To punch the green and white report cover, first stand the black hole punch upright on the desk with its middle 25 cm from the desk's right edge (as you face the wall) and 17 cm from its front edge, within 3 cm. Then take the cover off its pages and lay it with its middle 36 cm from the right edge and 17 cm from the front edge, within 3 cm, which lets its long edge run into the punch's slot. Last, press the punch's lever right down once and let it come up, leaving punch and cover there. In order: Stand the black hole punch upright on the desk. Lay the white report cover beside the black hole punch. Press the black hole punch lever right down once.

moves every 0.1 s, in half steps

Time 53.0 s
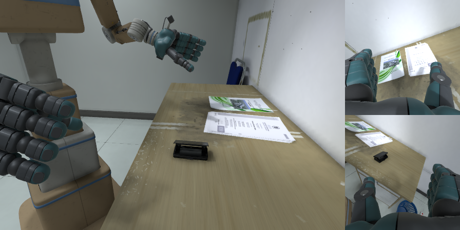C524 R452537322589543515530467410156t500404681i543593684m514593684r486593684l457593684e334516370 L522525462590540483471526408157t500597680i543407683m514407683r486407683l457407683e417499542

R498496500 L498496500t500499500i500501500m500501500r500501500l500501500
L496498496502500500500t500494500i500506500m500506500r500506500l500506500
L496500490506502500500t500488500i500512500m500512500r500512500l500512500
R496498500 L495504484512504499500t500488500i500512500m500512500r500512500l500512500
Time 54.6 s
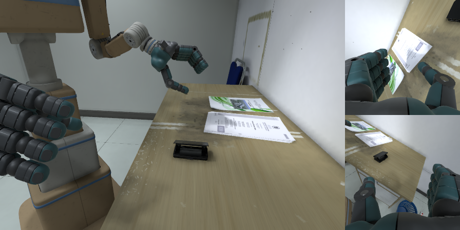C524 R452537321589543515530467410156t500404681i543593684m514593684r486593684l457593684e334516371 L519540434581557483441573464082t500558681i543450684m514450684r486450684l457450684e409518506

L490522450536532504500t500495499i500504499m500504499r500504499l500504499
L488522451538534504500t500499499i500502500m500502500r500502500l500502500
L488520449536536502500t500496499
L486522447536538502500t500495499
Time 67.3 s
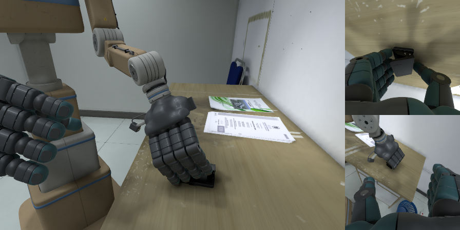C524 R451537321589543515530468410156t500404681i543593684m514593684r486593684l457593684e334516371 L511576348543583465529524593054t500543681i543464684m514464684r486464684l457464684e439509441

Lt500495500i500506500m500506500r500506500l500506500
Lt500500499i500506500m500506500r500500499l500506500
Li500501500m500506500r500499500l500506500
L498496500500498500500m500506500l500506500
L496494498500496500500t500499500
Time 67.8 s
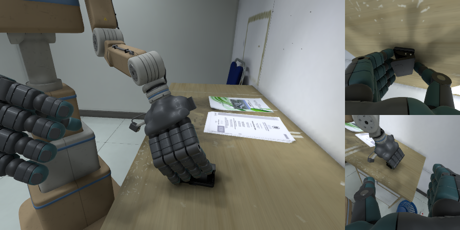C524 R451537321589543515530468410156t500404681i543593684m514593684r486593684l457593684e334516371 L511576347543583465528524593053t500545680i543466684m514466684r486466684l457466684e439508441

L494494496500494500500t500499500m500506499l500506499
L494494494500494500500t500499500
L494494494500494500500t500499500
L494494496500494498500t500497500i500493500m500493500r500493500l500493500
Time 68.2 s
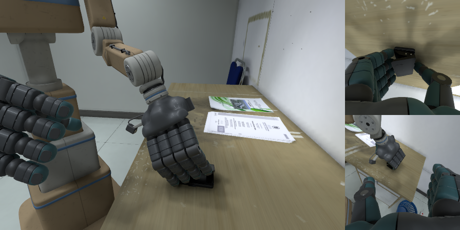C524 R451537321589543515530468410156t500404681i543593684m514593684r486593684l457593684e334516371 L510576346545583467524524594053t500546680i543467684m514467684r486467684l457467684e438508438

Lt500503500i500487500m500487500r500486500l500487500
Lt500505500i500487500m500487500r500483499l500487500
Lr500489500
Lr500496500
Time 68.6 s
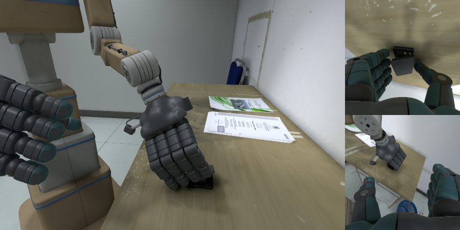C524 R451537321589543515530468410156t500404681i543593684m514593684r486593684l457593684e334516371 L510576345546583468523524594069t500548681i543454684m514454684r486454684l457454684e437507438

hold
Lt500501500
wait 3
L498470504
L496442504
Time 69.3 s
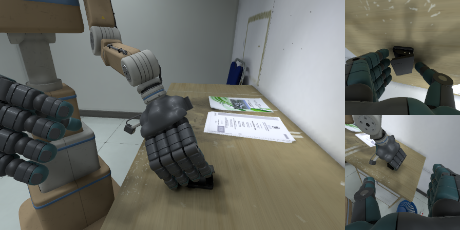C524 R452537321589543515530468410156t500404681i543593684m514593684r486593684l457593684e334516371 L510574346546583468523524594071t500550681i543453684m514453684r486453684l457453684e437508438

L492418506
L495410512498498502500t500497500i500503500m500503500r500503500l500503500
L507422530486488505500t500492500i500509500m500509500r500509500l500509500
L522446551472478505500t500488500i500512500m500512500r500512500l500512500
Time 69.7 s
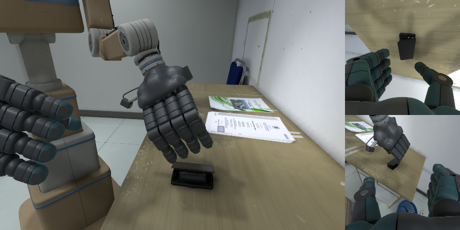C524 R451537321589543515531468410156t500404681i543593684m514593684r486593684l457593684e334516371 L510556348546582466519529594067t500548681i543456684m514456684r486456684l457456684e435510441

L535474574460468508500t500488500i500513500m500513500r500513500l500513500
L542488586452462510500t500488500i500513500m500513500r500513500l500513500
L546498592450460510500t500487500i500513500m500513500r500513500l500513500
L546498592452458510500t500487500i500513500m500513500r500513500l500513500
